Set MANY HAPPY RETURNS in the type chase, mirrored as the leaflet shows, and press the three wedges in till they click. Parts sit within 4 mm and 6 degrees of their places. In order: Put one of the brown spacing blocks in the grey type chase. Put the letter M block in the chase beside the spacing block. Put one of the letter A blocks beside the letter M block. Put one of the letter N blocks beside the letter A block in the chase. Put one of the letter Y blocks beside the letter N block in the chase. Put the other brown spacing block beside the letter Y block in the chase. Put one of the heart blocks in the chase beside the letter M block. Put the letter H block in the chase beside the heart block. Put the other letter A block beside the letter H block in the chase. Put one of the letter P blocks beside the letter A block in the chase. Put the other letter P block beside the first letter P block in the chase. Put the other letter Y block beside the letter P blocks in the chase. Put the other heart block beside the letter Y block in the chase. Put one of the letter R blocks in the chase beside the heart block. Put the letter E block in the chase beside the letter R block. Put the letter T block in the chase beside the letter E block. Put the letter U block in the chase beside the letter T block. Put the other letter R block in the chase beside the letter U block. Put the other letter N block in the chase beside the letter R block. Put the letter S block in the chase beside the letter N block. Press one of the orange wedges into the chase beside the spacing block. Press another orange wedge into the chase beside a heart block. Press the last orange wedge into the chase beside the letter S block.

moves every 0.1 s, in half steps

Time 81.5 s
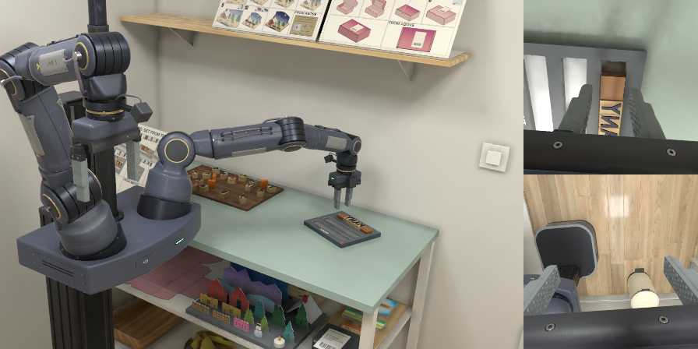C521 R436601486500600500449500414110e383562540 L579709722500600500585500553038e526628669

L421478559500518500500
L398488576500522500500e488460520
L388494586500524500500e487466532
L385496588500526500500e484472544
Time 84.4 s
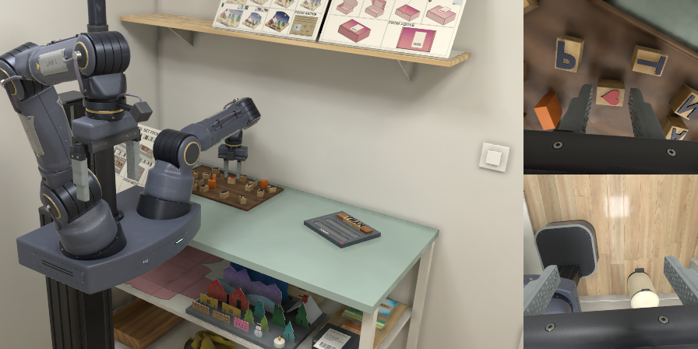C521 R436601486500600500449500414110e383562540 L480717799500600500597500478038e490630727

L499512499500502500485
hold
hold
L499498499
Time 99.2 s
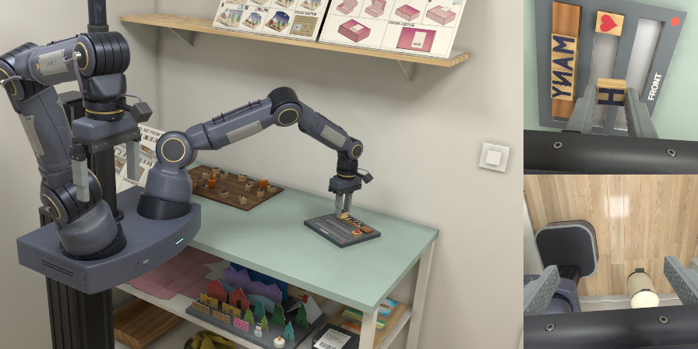C521 R436601486500600500449500414110e383562540 L579706697500600500420500440029e521608663

L540520467499512499500
L522520482499508499500
L509512494
hold
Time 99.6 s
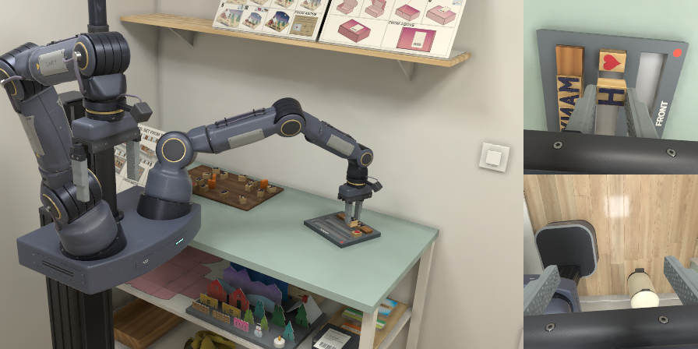C521 R436601486500600500449500414110e383562540 L585710692500600500416500446029e523614662

hold
L497498500
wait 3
L496498501
hold
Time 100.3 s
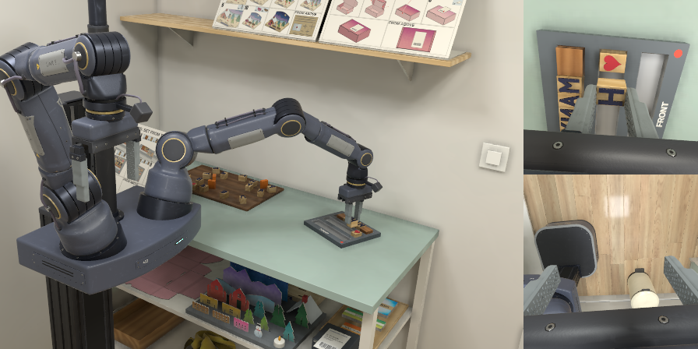C521 R436601486500600500449500414110e383562540 L585710692500600500416500445029e523614662

hold
hold
L499512499
L499526499
L499532499
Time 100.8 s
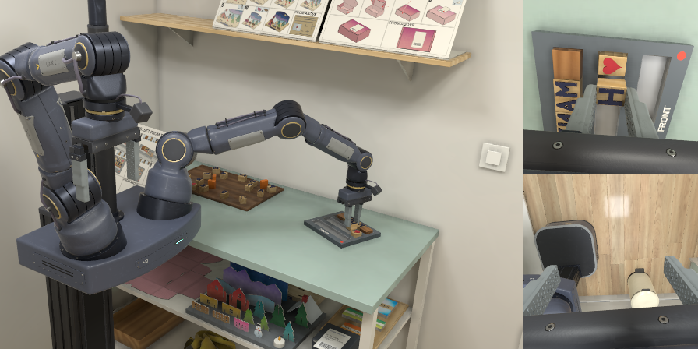C521 R436601486500600500449500414110e383562540 L585714692500600500416500445029e523615662

L500528500
L500520497
L500514497
L500508497
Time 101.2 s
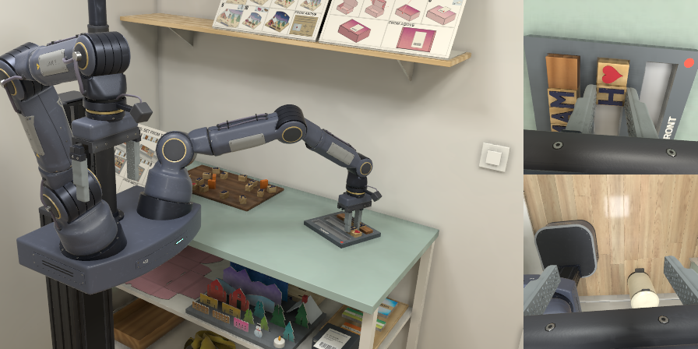C521 R436601486500600500449500414110e383562540 L586718691500600500416500446029e524619663

L499506499500500500510
L499500499500500500509
hold
hold
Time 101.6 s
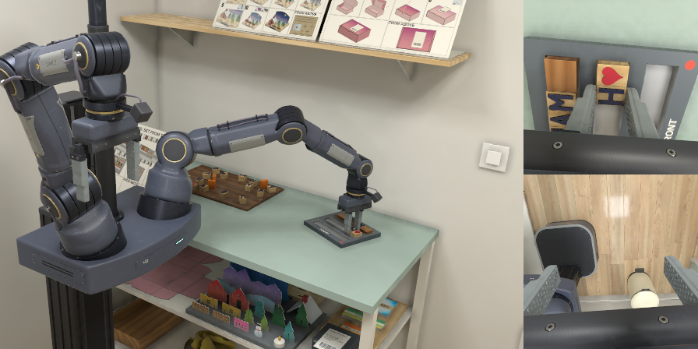C521 R436601486500600500449500414110e383562540 L586718691500600500416500445037e525620663

L499498501
hold
hold
L497488500
L497478500
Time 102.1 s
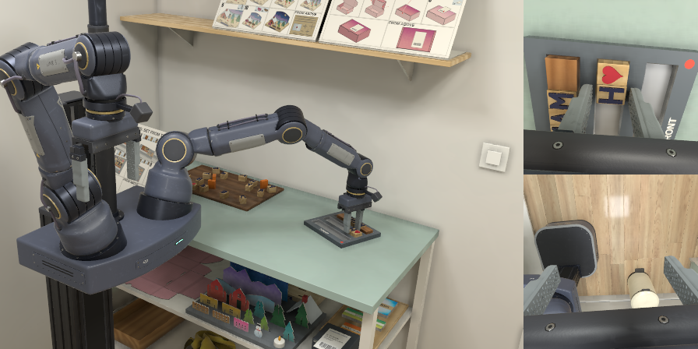C521 R436601486500600500449500414110e383562540 L586717691500600500416500445038e525619663

L497464500
L496456501
L487454513500498500500
L471462528500494500500
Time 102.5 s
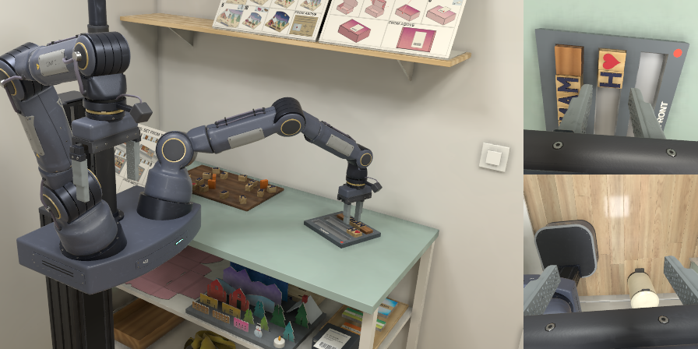C521 R436601486500600500449500414110e383562540 L584709693500600500417500445038e523613663

L445474556500490500500e483458514
L422486578500486500500
L406494593500482500500
L402496597500482500500
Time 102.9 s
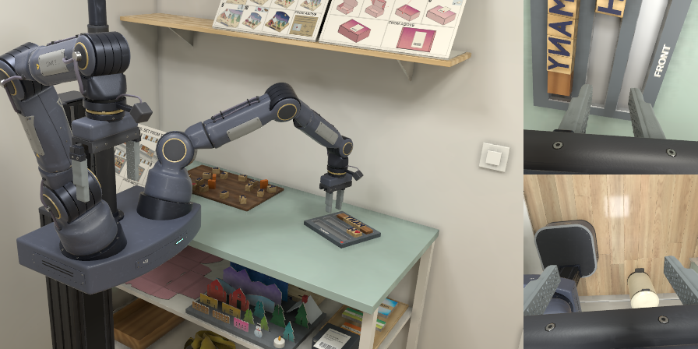C521 R436601486500600500449500414110e383562540 L568707709500600500423500436038e518604668

L404498596500482500500
L404498596500482500500e479480548
L404500596500482500500
L401498599501482501500
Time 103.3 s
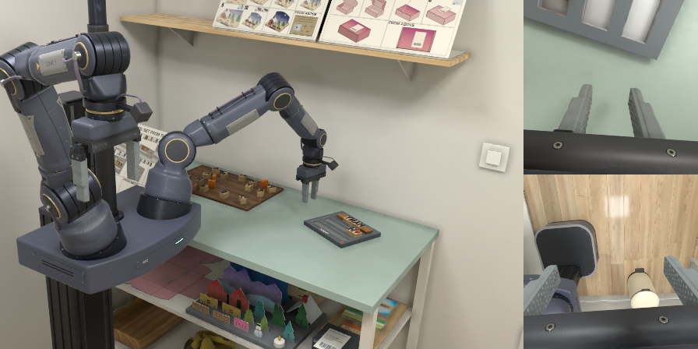C521 R436601486500600500449500414110e383562540 L549707729501600500432500427038e513599679

L401498599501482501500
L404498596500482500500
L404500596500482500500e476506559
L401498599500482500500e476512559
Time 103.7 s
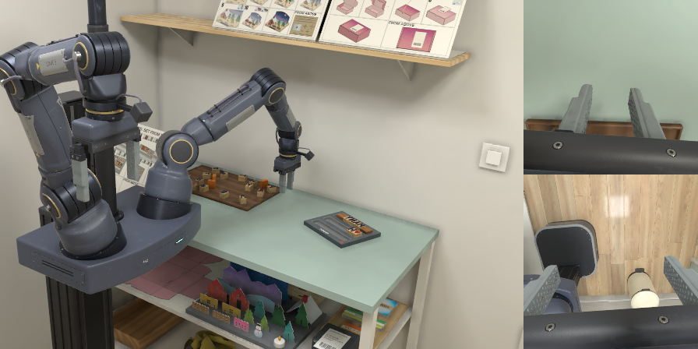C521 R436601486500600500449500414110e383562540 L529707749500600500442500419038e508598691

L404498596500482500500
L404498599500482500500
L404498596500482500500
L404500596500482500500
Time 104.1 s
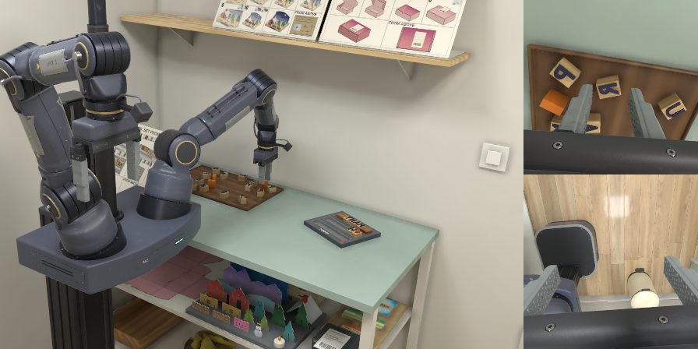C521 R436601486500600500449500414110e383562540 L510707769500600499453500412038e502602705

L419504578500486500500
L438510560503490500500e481532541
L461514538503492500500
L478514521
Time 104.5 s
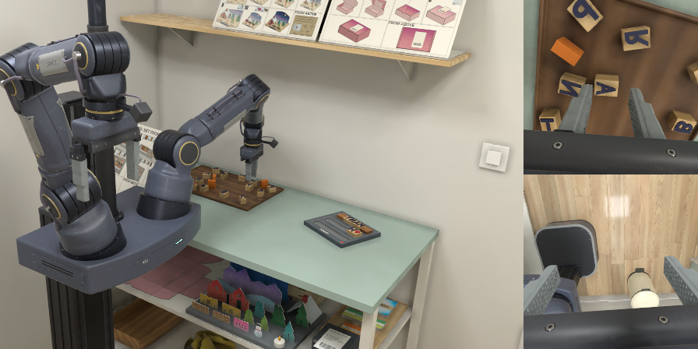C521 R436601486500600500449500414110e383563540 L499709780500600500459500409038e497608714

L490508507
hold
L499498499
hold
L499498501
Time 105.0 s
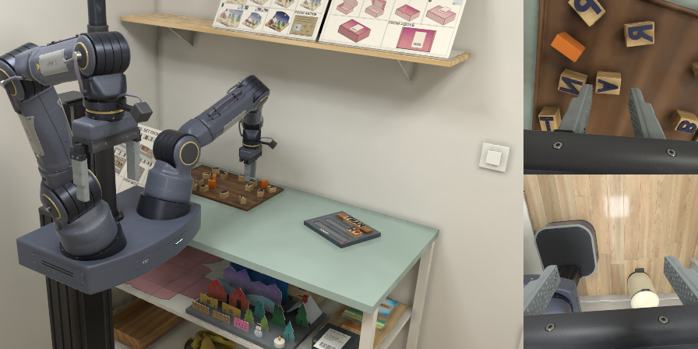C521 R436601486500600500449500414110e383563540 L498710780500600500459500409038e497609715

L497504500
L497508500
L499510499
L497510500
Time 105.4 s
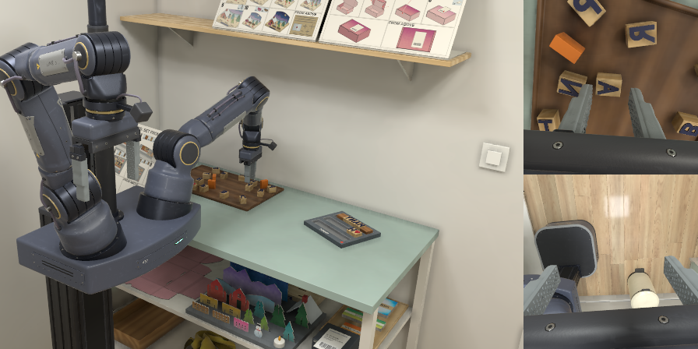C521 R436601486500600500449500414110e383563540 L498712781500600500459500409038e497610715

L497512500
L497512500
L499510499
L499510499
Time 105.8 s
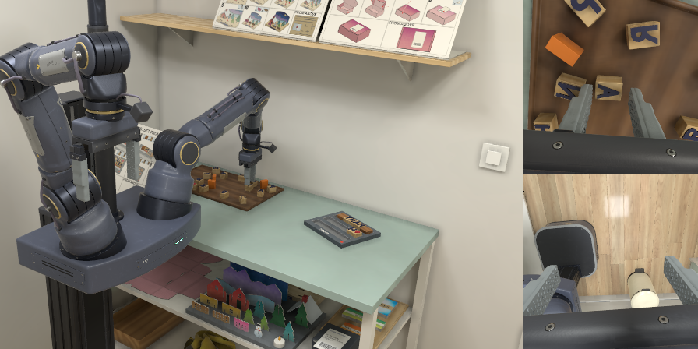C521 R436601486500600500449500414110e383563540 L498715781500600500459500409038e497612716

L499510499
L499510499
L497510500
L497510500
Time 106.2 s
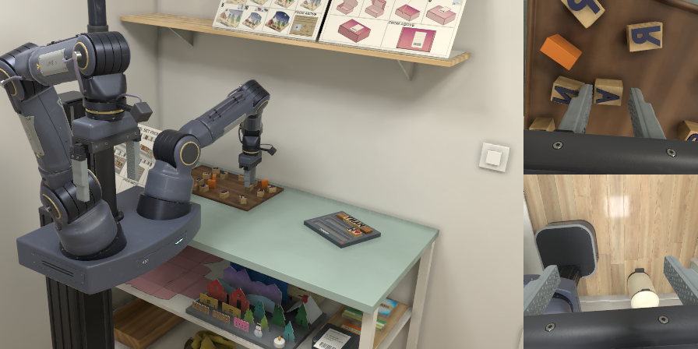C521 R436601486500600500449500414110e383563540 L498717781500600500459500409038e497613716

L499510499
L499508499
hold
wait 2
L499498499499500499485
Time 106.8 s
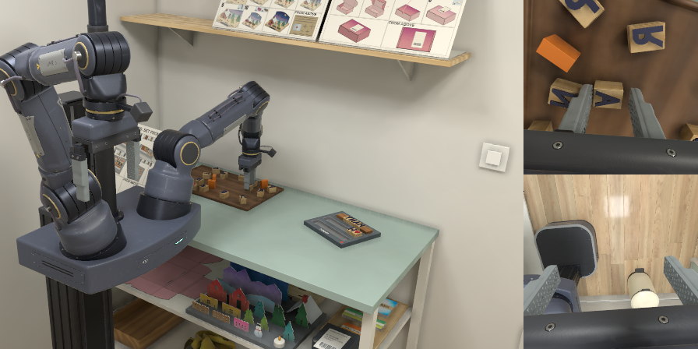C521 R436601486500600500449500414110e383563540 L498719781500600500459500409038e497614717

hold
hold
L500498500
hold
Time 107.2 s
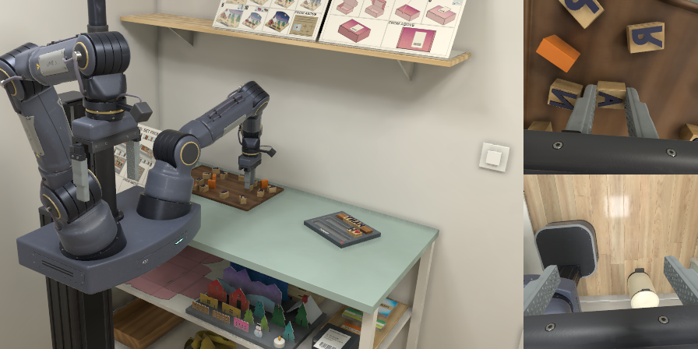C521 R436601486500600500449500414110e383563540 L498719781500600500459500409029e497614717

hold
L497494500500500500492
L497484500
L497472500
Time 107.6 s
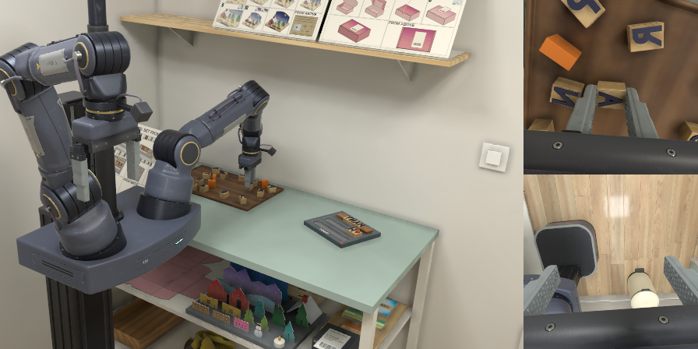C521 R436601486500600500449500414110e383563540 L498717781500600500459500409029e497614717

L499456499
L503446494500496500500
L514450483500486500500
L532464464500470500500
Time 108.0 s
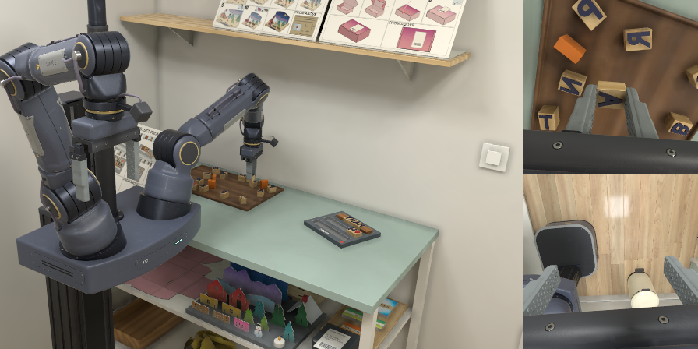C521 R436601486500600500449500414110e383563540 L500708779501600500465500406029e496607714

L561478436500446500500e542476440
L586486414500424500500
L601494400499414501500
L601498397499410501500
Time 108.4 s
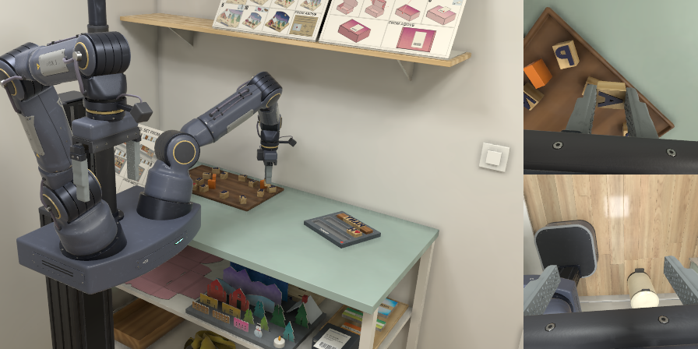C521 R436601486500600500449500414110e383562540 L518705761500600500517500401029e506603700

L599500396499408501500e553502408
L602500396500408500500e550508405
L601498397500408500500e543512406
L601498397500408500500e537518409
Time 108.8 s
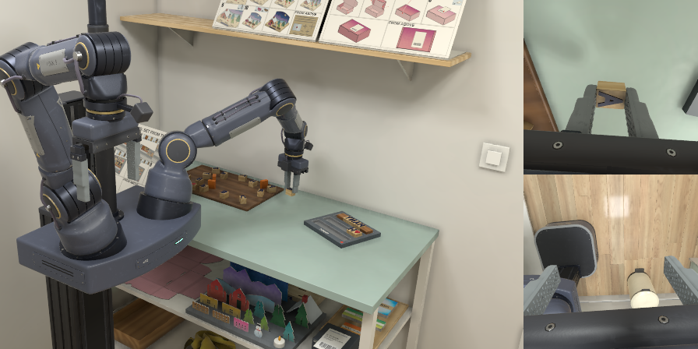C521 R436601486500600500449500414110e383562540 L539705740500600500574500432029e515604681

L602498396499408499500e534526409
L599498399499410499500
L605498396499406499500
L601498400500408500500
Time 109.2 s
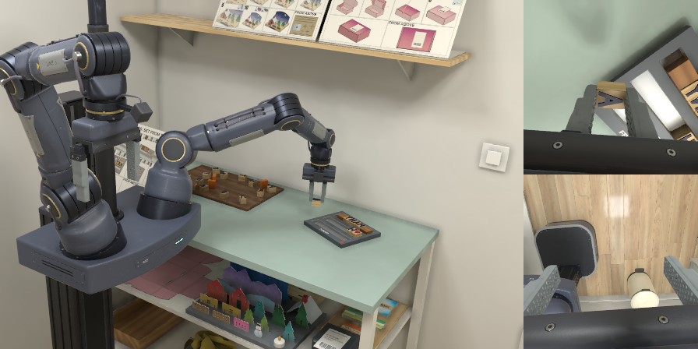C521 R436601486500600500449500414110e383562540 L560705719500600500600500491029e521610663

L599498399500408500500
L595502403500414500500e512550441
L579508421501428499500e512550458
L556516443500448497500e510544476
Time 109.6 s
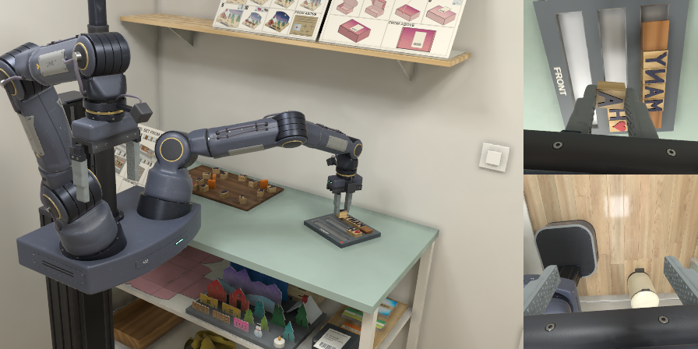C521 R436601486500600500449500414110e383562540 L579706700499600500590500544029e524619651

L535520467499466499500e506532492
L516520482499482499500
L504512493
hold
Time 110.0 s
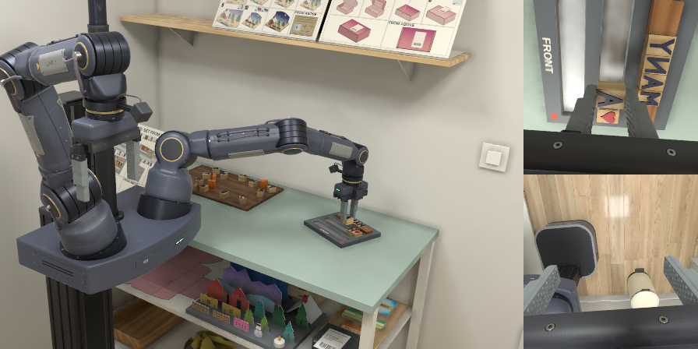C521 R436601486500600500449500414110e383562540 L582710697500600500584500554029e525624650

hold
L499498501
L499502501
L499516501
L497528500
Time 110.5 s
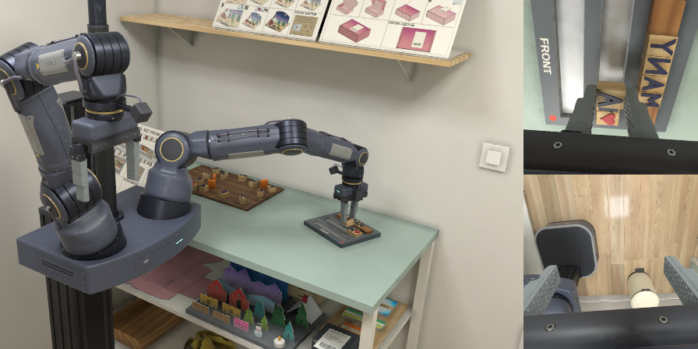C521 R436601486500600500449500414110e383562540 L582712697500600500584500554029e526625650

L497532500
L499526499
L499518499
L500512497
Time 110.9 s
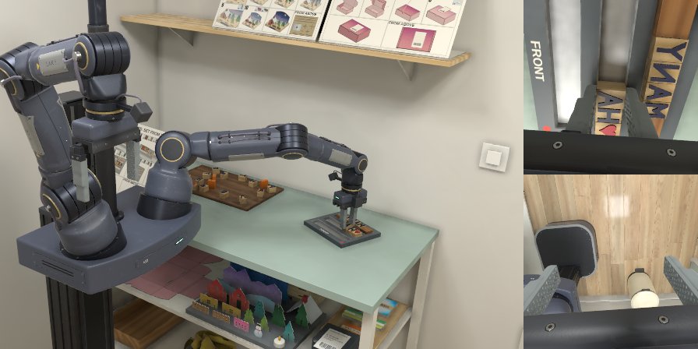C521 R436601486500600500449500414110e383562540 L582717696500600500584500554029e526628651

L500508497
L500504497500500500510
L499502499500500500509
hold
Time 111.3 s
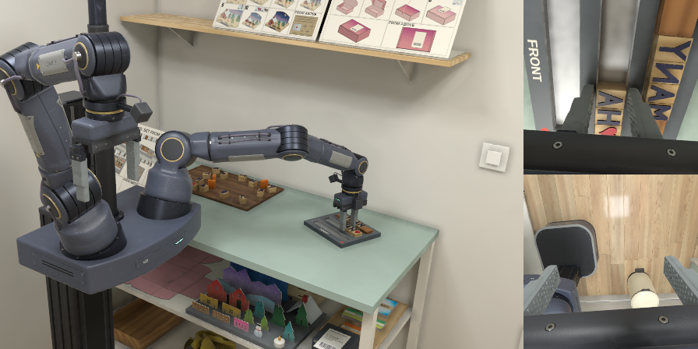C521 R436601486500600500449500414110e383562540 L582719696500600500584500554039e526629651

L499498501
L499494501
L499486501
L497474500
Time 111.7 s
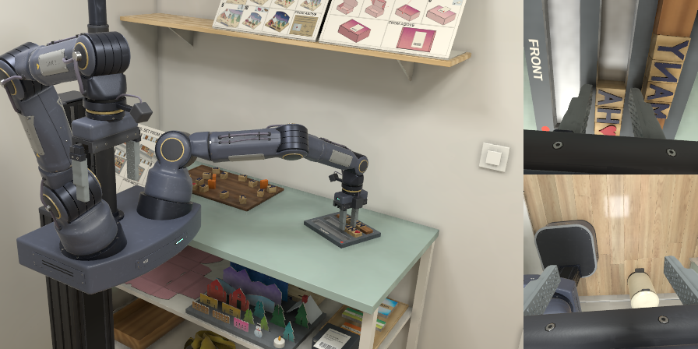C521 R436601486500600500449500414110e383562540 L583717696500600500584500554038e526629651

L497462500
L496454504
L487458515
L473466535500502500500e496480504
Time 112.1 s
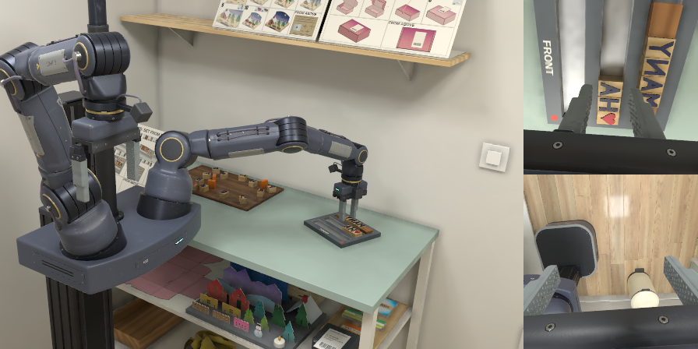C521 R436601486500600500449500414110e383562540 L581709698500600500584500554038e525623650

L451478561500504500500
L433488587500506500500
L422494600500506500500
L419496606500506500500
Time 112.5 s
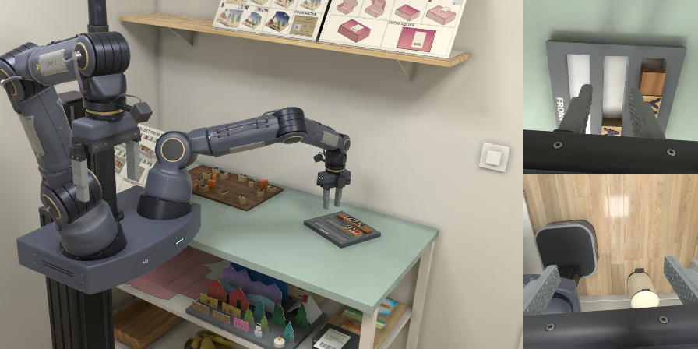C521 R436601486500600500449500414110e383562540 L568707716500600500586500551038e524618657

L422498600500506500500e496492559
L420498602500506500500e495498561
L420498602501506501500
L422498603501506501500
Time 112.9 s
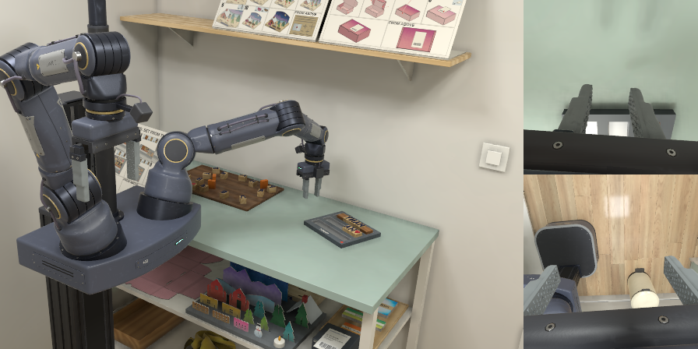C521 R436601486500600500449500414110e383562540 L552707736500600500588500547038e523616670

L423500602500508500500
L419498606500508500500e482510579
L419498603500506500500e480518580
L418498605500506500500
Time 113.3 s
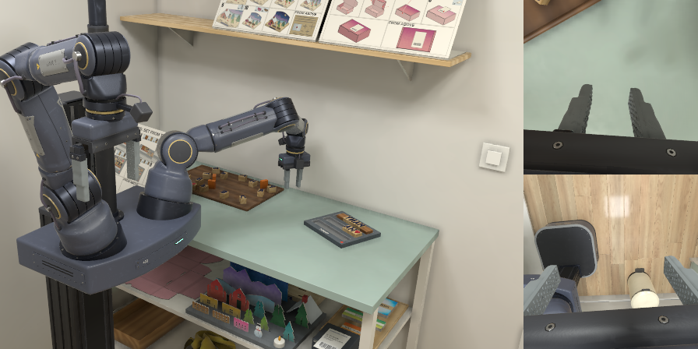C521 R436601486500600500449500414110e383562540 L536707758500600500591500542038e519618686

L422498600501506499500
L426500596501506499500
L439504578500506500500
L454510559500504500500
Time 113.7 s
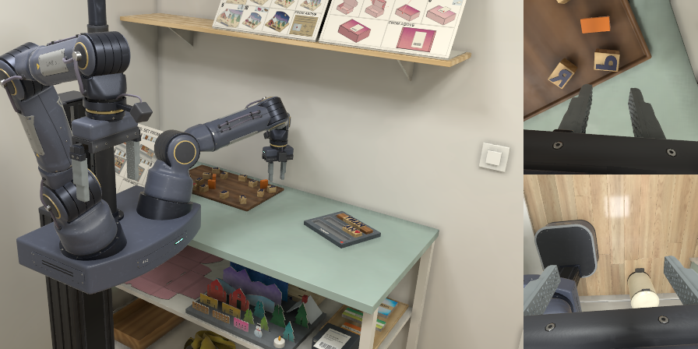C521 R436601486500600500449500414110e383562540 L523708776500600499592500538038e512622702

L470514535
L484514518
L494508506
hold
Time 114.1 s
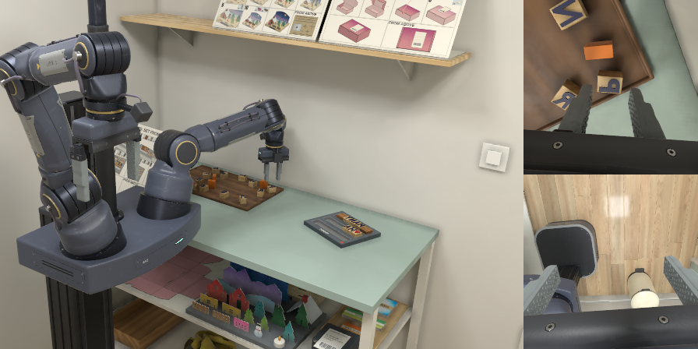C521 R436601486500600500449500414110e383562540 L520710780500600500592500538038e510625707

hold
L497514500e504516499
L496532501500502500500
L496538499
L497528500
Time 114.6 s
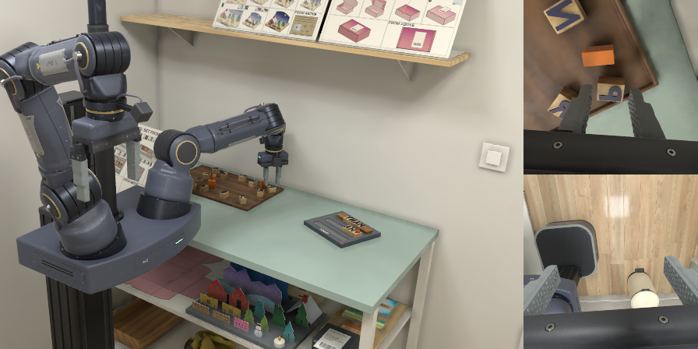C521 R436601486500600500449500414110e383562540 L519715780500600500593500537038e510629707

L499518499
L497512500500500500485
hold
hold
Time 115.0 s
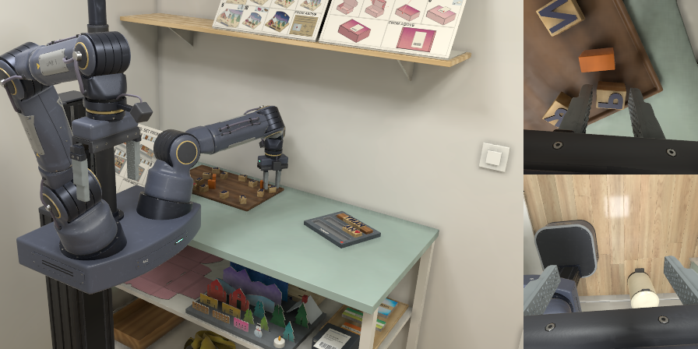C521 R436601486500600500449500414110e383562540 L519719780500600500593500537031e510631708

hold
L499496499
L499486499
L499474499501500499492
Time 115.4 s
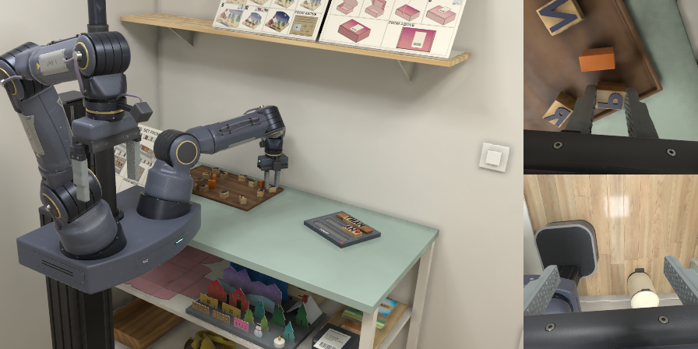C521 R436601486500600500449500414110e383562540 L520718780500600500593500537029e510631708

L497456500
L500448497500500500500
L507450487
L522460468499498501500
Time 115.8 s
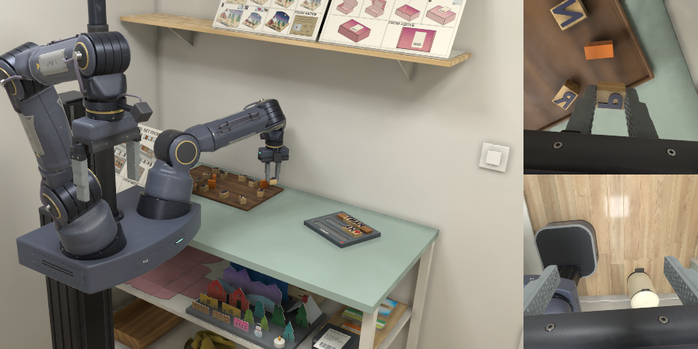C521 R436601486500600500449500414110e383562540 L520709779500600500593500537029e510624706

L545474437500496500500e531474443
L565486409500492500500
L578494394500492500500
L581496391500492500500
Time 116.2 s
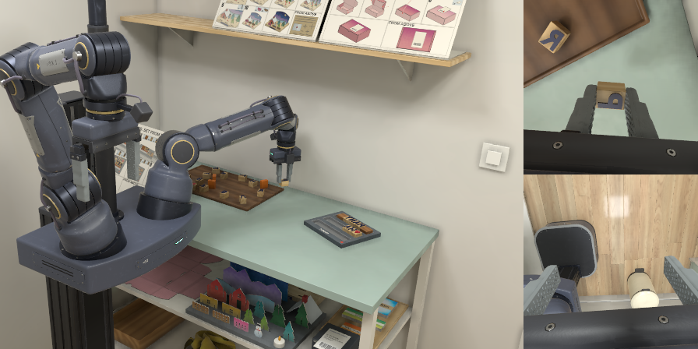C521 R436601486500600500449500414110e383562540 L532706763500600500591500541029e517618692

L583498387500492500500e530484410
L581498388500492500500e526492411
L583498390500492500500e521498418
L584498388499492499500e516500421
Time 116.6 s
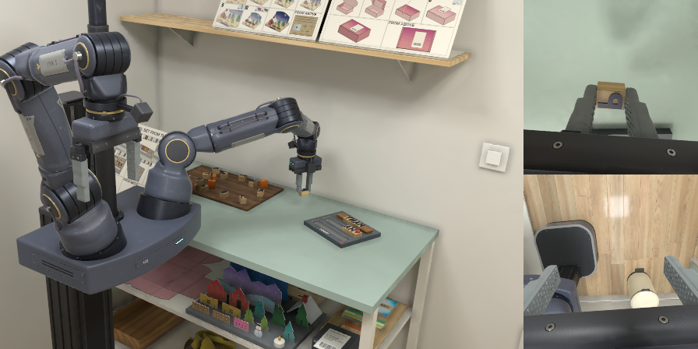C521 R436601486500600500449500414110e383562540 L550706740500600500588500547029e522616674

L581496391499494499500e511502425
L581498388500494500500
L584498388500492500500
L580500393500492500500
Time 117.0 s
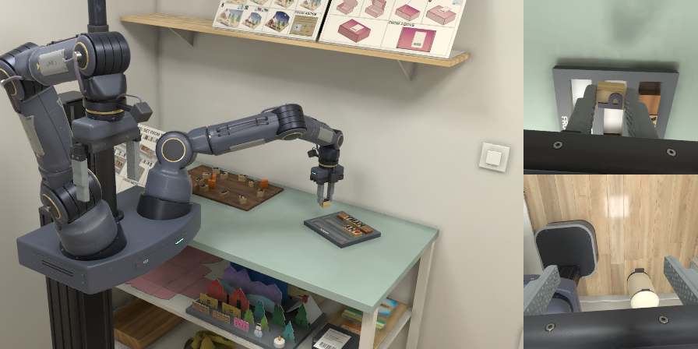C521 R436601486500600500449500414110e383562540 L567705718500600500586500551029e524617659

L568506406499494499500
L551514429499496499500e506528466
L529520458
L517522478500498500500
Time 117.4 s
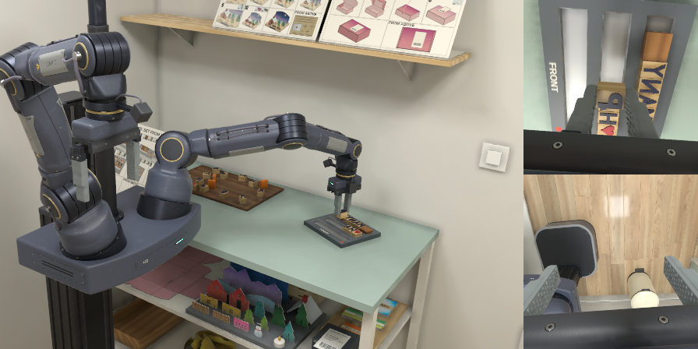C521 R436601486500600500449500414110e383562540 L578708702500600500584500554029e525622652

L506514492
hold
hold
hold
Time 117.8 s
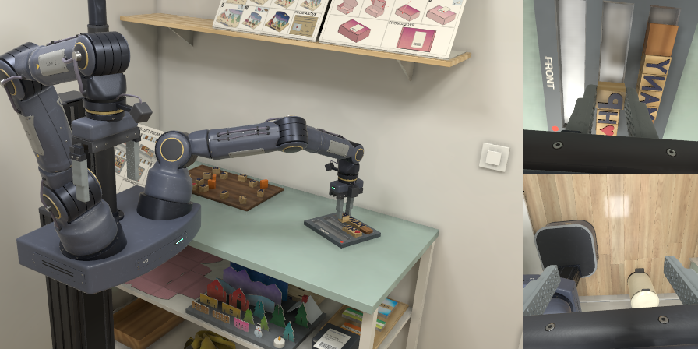C521 R436601486500600500449500414110e383562540 L579710701500600500584500555029e525623651

L499512501
L499526501
L499534501
L499528499
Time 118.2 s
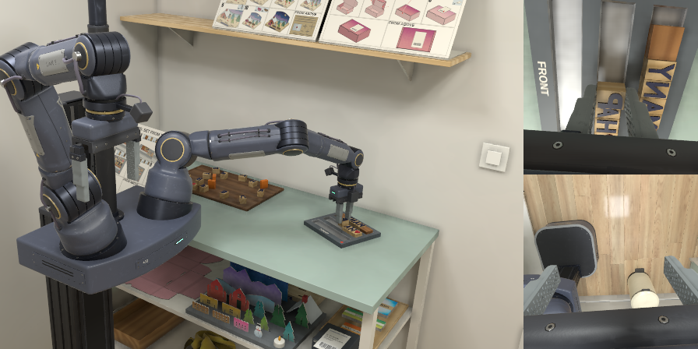C521 R436601486500600500449500414110e383562540 L579715701500600500584500554029e526626652

L499520499
L499514499
L499508499
L500506497500500500510
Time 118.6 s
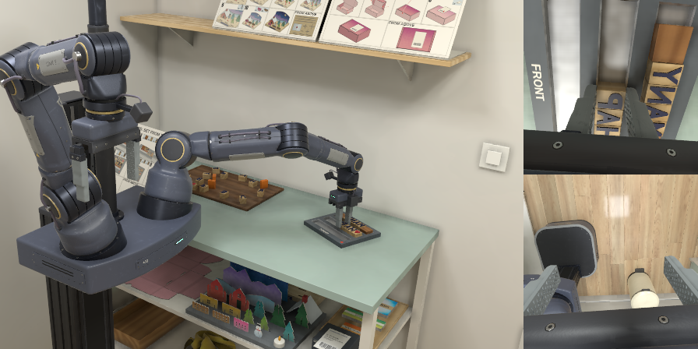C521 R436601486500600500449500414110e383562540 L579718701500600500584500554029e526628653

L500502497500500500509
hold
hold
L499496501
